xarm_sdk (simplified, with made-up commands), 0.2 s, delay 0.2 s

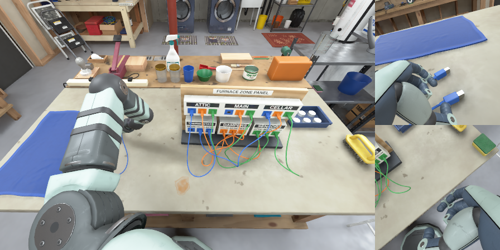R 461 -333 349, -19 80 -58, 58 -38 -72, 19, tips 14 17 91, 14 61 92, 5 36 62, -8 34 56. L 394 613 44, 37 44 -82, 75 -66 -1, 20, tips 14 -17 91, 14 -62 91, 5 -37 63, -8 -34 56. Base. Head 31 49. Camera 121 40 677, 56 34 -75, 52 -86 0
right.set_servo_cartesian([460.7, -333.2, 349.0, -128.6, -22.9, 30.7])
right.set_gripper_position(202)
right.move_thumb(13.9, 17.0, 90.7)
right.move_index(14.2, 61.3, 91.9)
right.move_middle(5.0, 36.3, 62.4)
right.move_ring(-8.2, 33.6, 55.6)
left.set_servo_cartesian([393.6, 613.3, 43.9, -179.0, -35.0, 47.8])
left.set_gripper_position(206)
left.move_thumb(13.6, -17.2, 90.6)
left.move_index(13.6, -62.1, 91.5)
left.move_middle(5.3, -36.7, 62.6)
left.move_ring(-8.5, -33.9, 55.6)
base.move(0.0, 0.0, 0.0)
head.move(31.1, 48.8)

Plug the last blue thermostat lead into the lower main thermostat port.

right.set_servo_cartesian([461.1, -333.1, 348.9, -128.7, -22.9, 30.7])
right.set_gripper_position(204)
right.move_thumb(13.9, 16.8, 90.7)
right.move_index(14.3, 61.3, 91.8)
right.move_middle(5.1, 36.5, 61.9)
right.move_ring(-8.2, 33.4, 55.0)
left.set_servo_cartesian([393.1, 613.6, 26.9, -179.2, -34.9, 46.9])
left.set_gripper_position(205)
left.move_thumb(13.3, -17.1, 90.6)
left.move_index(13.2, -62.1, 91.4)
left.move_middle(5.3, -36.7, 62.7)
left.move_ring(-8.5, -33.9, 55.1)
head.move(31.0, 48.8)
